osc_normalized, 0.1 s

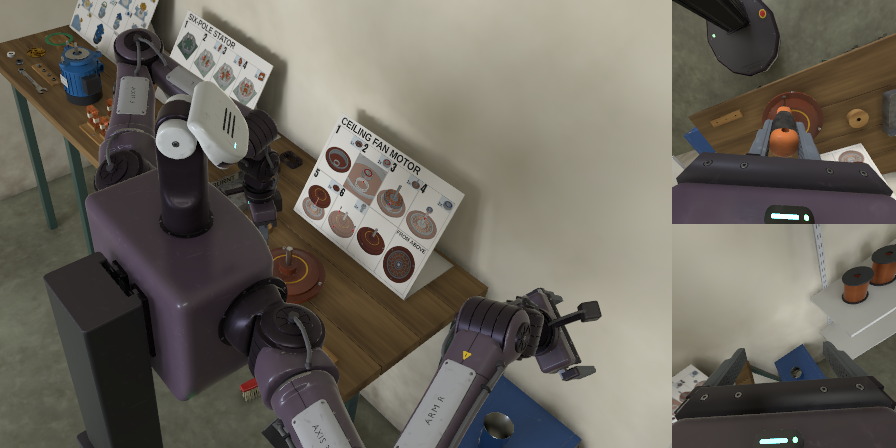R 463 -462 426, 81 -9 -57, -34 -88 -33, 110. L 340 193 207, 4 -2 -100, 41 91 0, 31. Base. Camera -334 -700 1266, 53 52 -67, 75 -65 9

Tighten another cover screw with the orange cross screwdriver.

[0.000, 0.000, 0.000, 0.000, 0.000, 0.000, -1.00, 0.001, -0.001, -0.002, 0.000, 0.000, 0.000, 0.60, 0.000, 0.000, 0.000]
